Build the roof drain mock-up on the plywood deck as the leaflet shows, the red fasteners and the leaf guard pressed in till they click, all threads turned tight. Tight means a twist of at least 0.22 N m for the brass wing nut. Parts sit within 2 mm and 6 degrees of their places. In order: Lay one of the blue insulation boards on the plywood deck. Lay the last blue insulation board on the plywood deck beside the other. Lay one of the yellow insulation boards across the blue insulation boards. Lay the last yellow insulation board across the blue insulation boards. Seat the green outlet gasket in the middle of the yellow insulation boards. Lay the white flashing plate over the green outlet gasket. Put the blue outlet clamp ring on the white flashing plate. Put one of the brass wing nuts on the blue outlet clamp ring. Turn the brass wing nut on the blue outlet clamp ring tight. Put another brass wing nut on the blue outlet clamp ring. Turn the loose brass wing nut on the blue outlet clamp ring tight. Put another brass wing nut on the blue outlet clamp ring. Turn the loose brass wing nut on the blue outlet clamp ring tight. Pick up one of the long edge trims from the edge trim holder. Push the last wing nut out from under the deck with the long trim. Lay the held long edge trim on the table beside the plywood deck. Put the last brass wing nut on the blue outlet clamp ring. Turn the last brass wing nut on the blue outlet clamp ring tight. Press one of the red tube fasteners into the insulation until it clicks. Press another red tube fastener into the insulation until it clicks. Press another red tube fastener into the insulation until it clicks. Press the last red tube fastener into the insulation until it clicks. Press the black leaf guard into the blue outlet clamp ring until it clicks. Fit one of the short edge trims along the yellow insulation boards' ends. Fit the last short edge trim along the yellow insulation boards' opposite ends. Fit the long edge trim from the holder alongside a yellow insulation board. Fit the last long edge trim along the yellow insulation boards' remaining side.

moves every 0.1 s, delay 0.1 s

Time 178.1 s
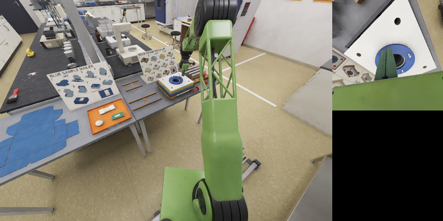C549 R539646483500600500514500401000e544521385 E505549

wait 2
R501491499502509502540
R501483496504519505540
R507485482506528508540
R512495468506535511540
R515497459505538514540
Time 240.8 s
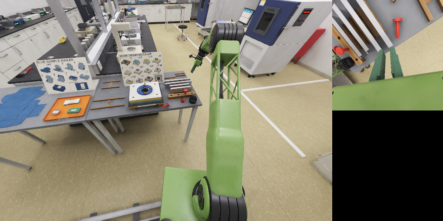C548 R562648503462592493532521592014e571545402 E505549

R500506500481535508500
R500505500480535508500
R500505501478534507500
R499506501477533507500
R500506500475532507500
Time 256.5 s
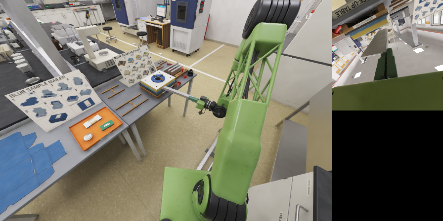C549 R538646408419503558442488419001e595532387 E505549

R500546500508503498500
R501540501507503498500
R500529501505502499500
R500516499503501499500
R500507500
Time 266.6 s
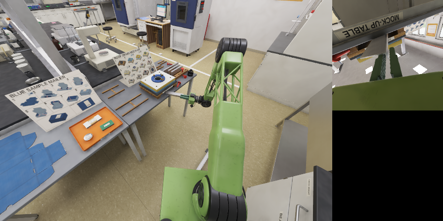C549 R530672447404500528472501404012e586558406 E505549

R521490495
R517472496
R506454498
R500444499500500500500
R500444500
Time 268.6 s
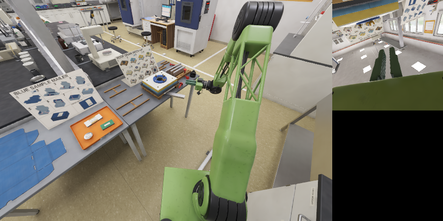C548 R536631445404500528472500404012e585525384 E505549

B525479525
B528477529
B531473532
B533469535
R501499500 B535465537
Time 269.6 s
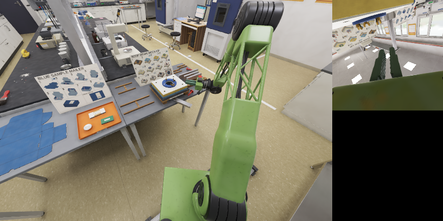C549 R536631445404500528472500404012e585525384 E505549

B539444549
B538440550
B536438551
B535435552
B533433552
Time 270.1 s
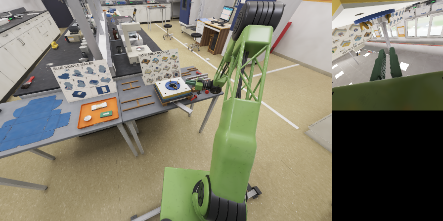C549 R536631445404500528472500404012e585525384 E505549

B530432552
B527431552
B525430552
B522430551
B518431550
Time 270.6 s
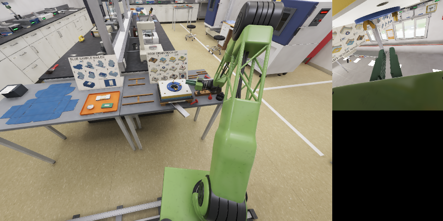C549 R536631445404500528472500404012e585525384 E505549

B514432549
B512434548
B510437547
B506440545
B504442543
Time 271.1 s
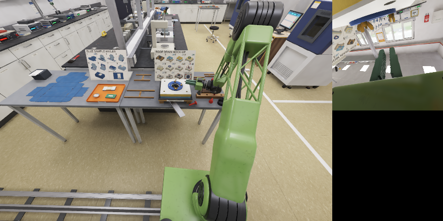C549 R536631445404500528472500404012e585525384 E505549

B502445540
B500449538
B499454536
B498458533
B497462530
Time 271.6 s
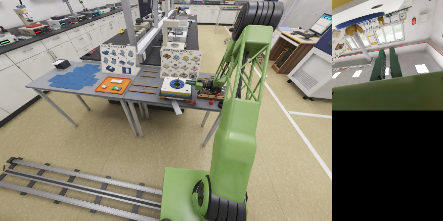C548 R536631445404500528472500404012e585525384 E505549

B496466527
B496471524
B497475520
B497479517
B497484513
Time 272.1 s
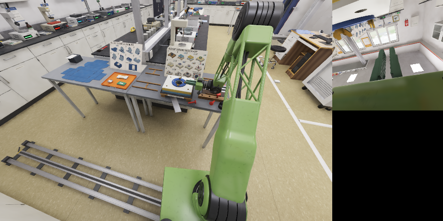C549 R536631445404500528472500404012e585525384 E505549

B497488510
B498493507
B500496503
hold
hold
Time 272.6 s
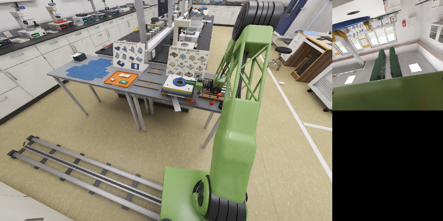C549 R536631445404500528472500404012e585525384 E505549

hold
hold
hold
R499501505507500495500
R498502512516499489500
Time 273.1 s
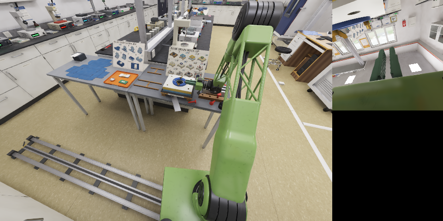C549 R536631446404501528472505404012e585524384 E505549

R496503517525498483500
R496504522530497479500
R496504524533495477500
R496505524534493477500
R496505524533491477500
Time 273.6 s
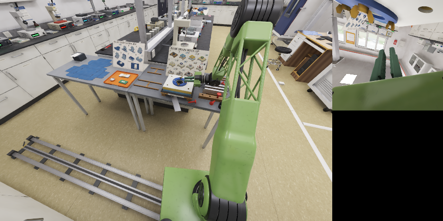C549 R534633457406522527493563422012e580521382 E505549

R497504525532490476500
R497504524532488477500
R497504524532486477500
R497505524531484477500
R497503524530482478500
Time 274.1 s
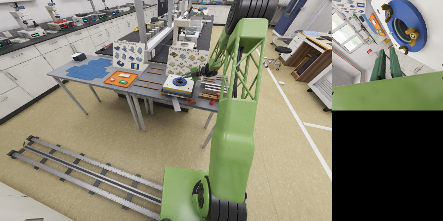C548 R532636471415546525541588476012e573518381 E505549

R498504524529480478500
R498504524528479478500
R497503524527477478500
R498504524525475479500
R498504524524474479500
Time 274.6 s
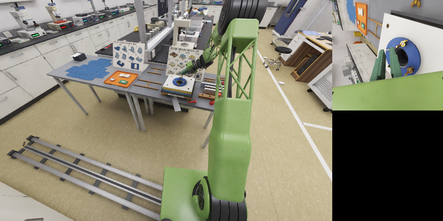C549 R531638484428567520568561541012e566520384 E505549

R498503524523473480500
R498502523522471480500
R498503524520470480500
R498503524519469481500
R499503524517468482500
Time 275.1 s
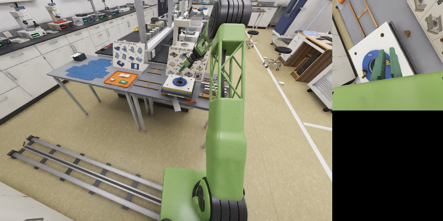C548 R531639497447583515543511590012e558525389 E505549

R499502523516467482500
R499503522514465482500
R500506519512464483500
R501510516511464483500
R502514511509464484500
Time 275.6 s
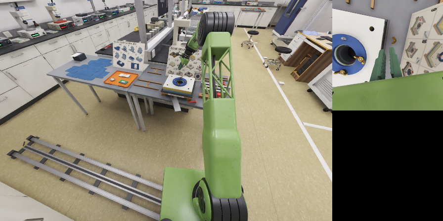C549 R531642508468594509476483596012e550535397 E505549

R501518506507463484500
R503524502505462485500
R504525500503462486500
R504524499502464487500
R503521499500468488500
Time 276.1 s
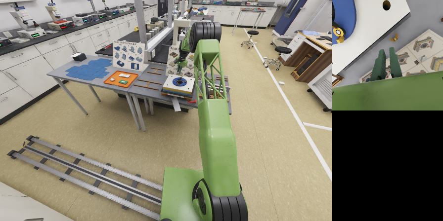C549 R532654509491600502416491554012e543544402 E505549

R503514499499476491500
R501511500499485494500
R501505499500493497500
hold
R501500500500500500500
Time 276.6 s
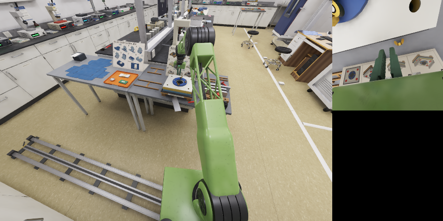C548 R533659509500600500405500531012e540547404 E505549

hold
hold
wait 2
R500490500500508500533
R500479500500518500500
R500466500500528500500
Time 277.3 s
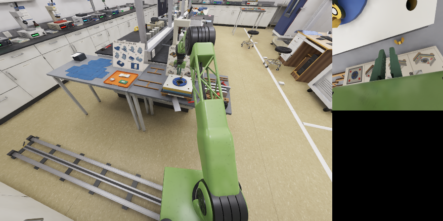C549 R533654509500600500410500543012e540545403 E505549

R500459500500535500500
R500454500500538500500
R499452500500539500500
R499454500500540500500
R499456501500540500500
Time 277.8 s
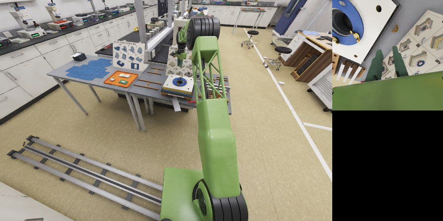C549 R533630509500600500459500591039e540536397 E505549

R493465507500539500500
R485479514499538500500
R481499516499538500500
R483516515500538500500
R489532510500539500500
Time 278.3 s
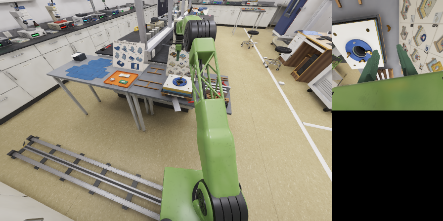C548 R526622515500600500531500595045e536543401 E505549

R495543504500539500500
R499546500501539500500
R500547500501540500500
R500547500500540501500
R500547500500540501500
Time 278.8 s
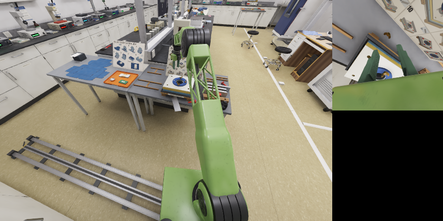C549 R525647516500600500587500549045e536551406 E505549

R500543500500537500500
R500537500500532500500
R500529500500525500500
R500520500500518500500
R500510499500509500500
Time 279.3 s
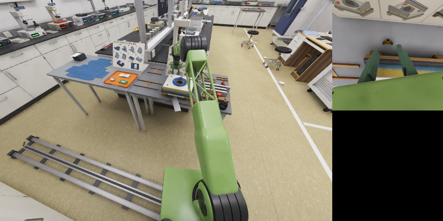C549 R525665516500600500600500496045e535558410 E505549

R500504500500503500500
hold
R500500500
hold
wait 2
R500513500
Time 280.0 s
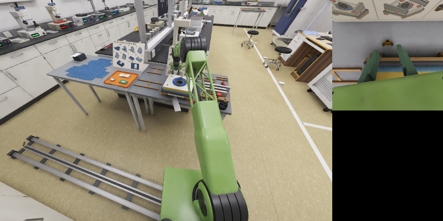C549 R525666516500600500600500494045e535558410 E505549

R500526501
R500529501
R500520500
R500511500501499500500
R500507500
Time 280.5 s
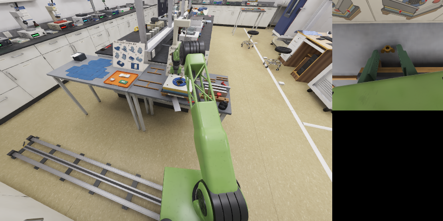C549 R525678516500600500600500494045e535564412 E505549

R500503500
R500502500
R500503500
R500503500
hold
R499503500500500500490
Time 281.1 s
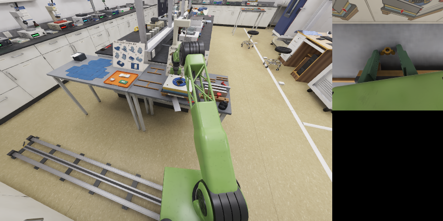C548 R525679516500600500600500495045e535565413 E505549

R500503500500500500490
R500503500500500500487
hold
hold
hold
R500490500500500500495
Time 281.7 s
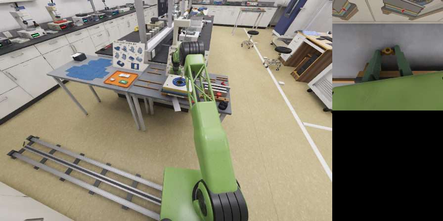C548 R525679516500600500600500495035e535565413 E505549

R500479500
R500469500
R500465500
R500455500
R500448500
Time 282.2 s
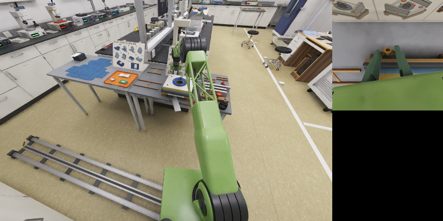C549 R525662516500600500600500495034e535556409 E505549

R500450500
R500457500
R500468500
R500478500
R500490500
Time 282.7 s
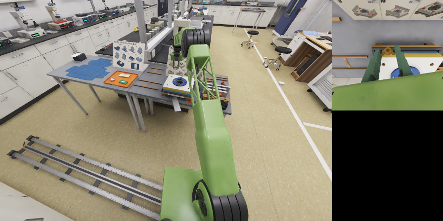C548 R525641516500600500600500495034e536549405 E505549

hold
hold
hold
B500503499
B501507496
B503512494
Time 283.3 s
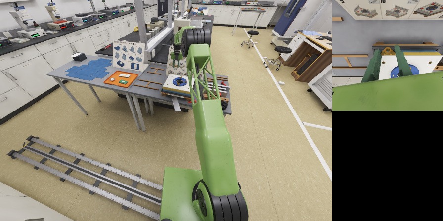C548 R525640516500600500600500495034e536548405 E505549

B504517491
B504522489
B505526487
B506531484
B506535482
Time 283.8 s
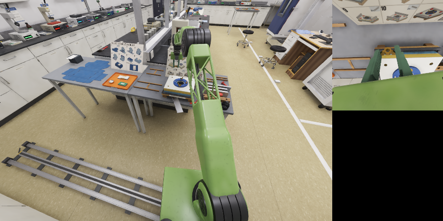C549 R525641516500600500600500495034e535548404 E505549

B507540480
B507544478
B506548476
B506552474
B505556473
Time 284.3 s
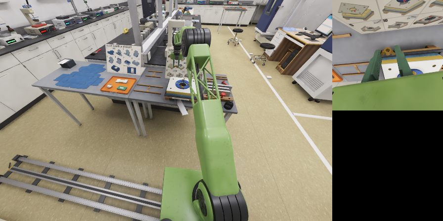C548 R525640516500600500600500495034e536548405 E505549

B504559471
B504562470
B502564469
B500566468
R500499500 B499568467
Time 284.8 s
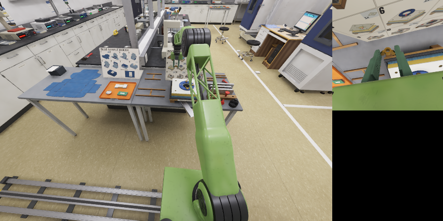C548 R525640516500600500600500495034e536548405 E505549

B498570466
B496571466
B493571466
B491570466
B490570466
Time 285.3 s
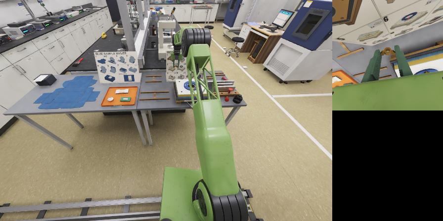C548 R525640516500600500600500495034e536549405 E505549

B489569467
B487567467
B485565468
B485562469
B484560470
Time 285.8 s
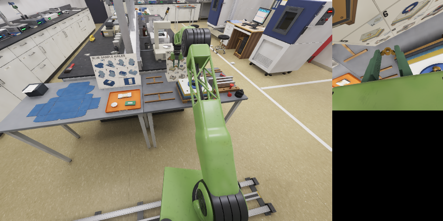C548 R525640516500600500600500495034e536549405 E505549

B483556471
B483553473
B483549475
B483546476
B483542478
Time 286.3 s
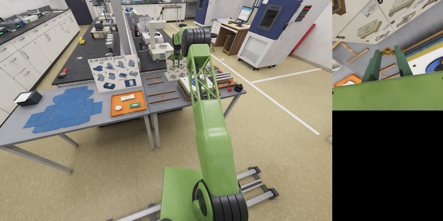C548 R525640516500600500600500495034e536549405 E505549

B484537480
B486533482
B487529484
B489524486
B491519489
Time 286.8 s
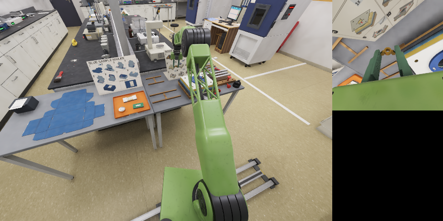C548 R525640516500600500600500495034e536549405 E505549

B492515491
B494511494
B497507497
hold
hold
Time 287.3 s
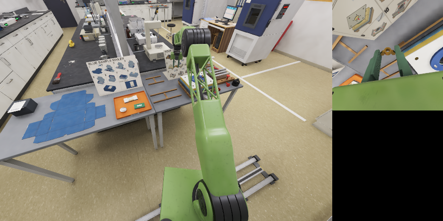C549 R525641516500600500600500495034e536549405 E505549

hold
hold
R500508488500495500500
R500517475500490500500
R501525461500485500500
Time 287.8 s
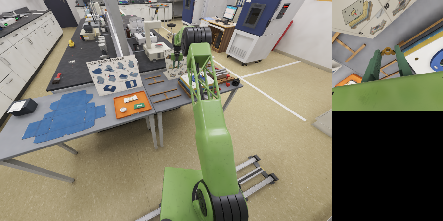C548 R525644511500600500600500502034e536544402 E505549

R501532451500481500500
R501536445500478500500
R501537443500477500500
R501538443499478500500
R501535445499479500500
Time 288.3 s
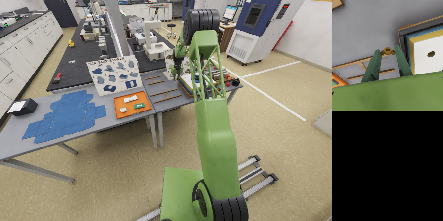C548 R525664482500600501591500541034e535529391 E505549

R501530454499482500500
R500525465499486500500
R500521480499492500500
R500517492500497500500
R500512498
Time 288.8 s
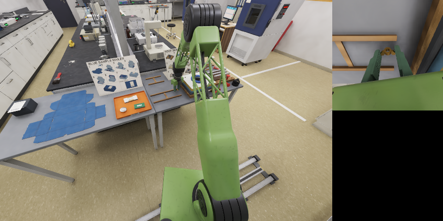C549 R526677466500600500580500559034e534527390 E505549

R500506500
R500502501
R500501501500500500511
hold
hold
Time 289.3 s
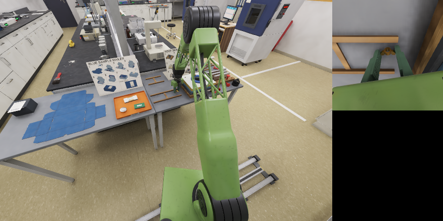C548 R525679466500600500580500560039e534528391 E505549

hold
hold
hold
R501489500
R501473500
R500452500
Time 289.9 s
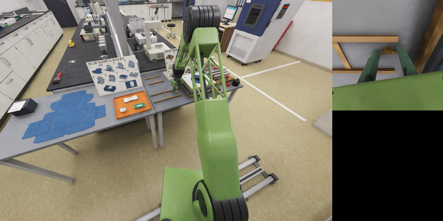C549 R526675466500600500580500559046e535525388 E505549

R499443500502501501500
R500447498510503505500
R501459497517505509500
R502476498515505508500
R501492499509503505500
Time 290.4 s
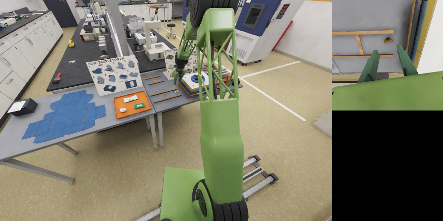C548 R526650466492598517583497555046e539507371 E505549

R500501500505501503500
R500499499504501503500
R500498500505502503500
R501500500505502503500
R500500499505501503500
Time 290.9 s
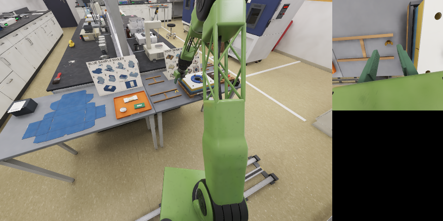C549 R526649465487595528586497552046e541504369 E505549

R500499500505501503500
R500500499504501503500
R501500499504501503500
R501499500505502503500
R501499499505502503500
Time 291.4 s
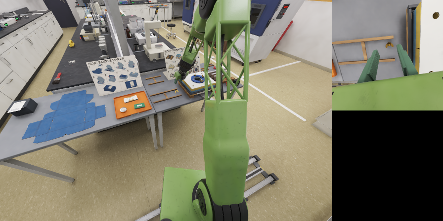C549 R526649465482592536587497550046e542503367 E505549

R500499499505501503500
R500499499505501503500
R500499499504501502500
R500501499504501503500
R499504499503501503500
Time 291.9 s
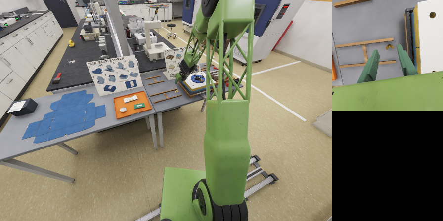C548 R526648464479587544588497547046e544502366 E505549

R500505500504501503500
R501505500504501502500
R501505499504501502500
R500505499503501503500
R500505500503501503500
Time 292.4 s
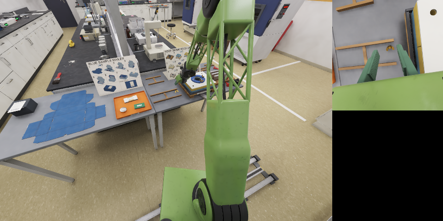C548 R526651464476583550589498545046e544503367 E505549

R502505500504501502500
R501505499504501502500
R500504499503501503500
R500504499503501503500
R501505500504501502500
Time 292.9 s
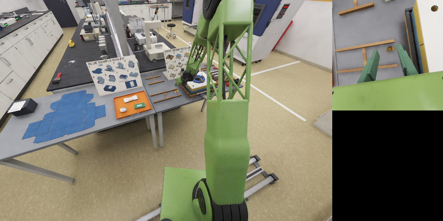C549 R526654464473578556590500543046e546505369 E505549

R501517500504501501500
R501535500502501501500
R500539500
R500529500
R500514500
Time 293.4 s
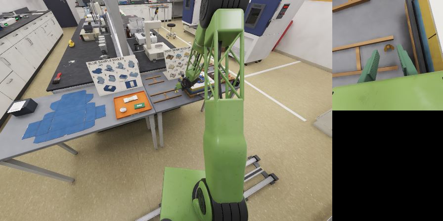C549 R527667463472576559591500542046e546514379 E505549

R500506500
hold
R500500500
hold
hold
